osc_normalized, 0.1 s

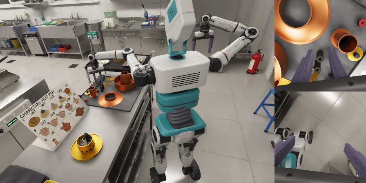R 300 -310 329, 0 0 -100, 0 -100 0, 128. L 480 535 117, -1 0 -100, -11 99 0, 36. Base. Camera -816 411 859, 81 -13 -57, -21 -97 -8

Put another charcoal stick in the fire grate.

[0.000, 0.000, 0.000, 0.000, 0.000, 0.000, -1.00, 0.125, -0.024, -0.022, 0.000, 0.000, 0.000, 0.44, 0.000, 0.000, 0.000]
